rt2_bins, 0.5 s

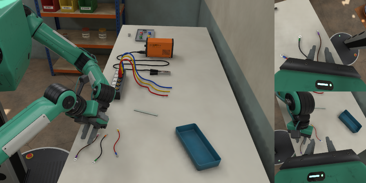R 465 -307 203, 47 41 -78, 86 -42 29, 40. L 397 -241 40, -42 -38 -82, -68 73 0, 32. Camera 529 -988 780, 9 82 -57, 99 -11 0

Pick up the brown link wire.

0 128 128 128 128 128 128 163 127 128 127 128 128 128 181
